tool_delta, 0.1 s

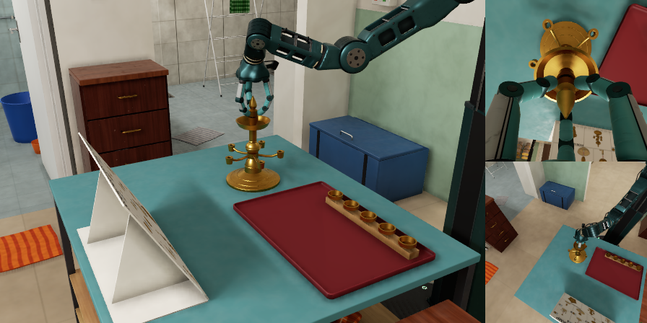R 25 446 1397, 0 100 -1, 23 -1 -97, 27, tips 0 -22 152, 19 11 152, -18 10 152. Base. Camera 677, 0 40 92, 100 1 0

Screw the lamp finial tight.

R501499501500500442505t500498500i503502499m498501500 B500500500
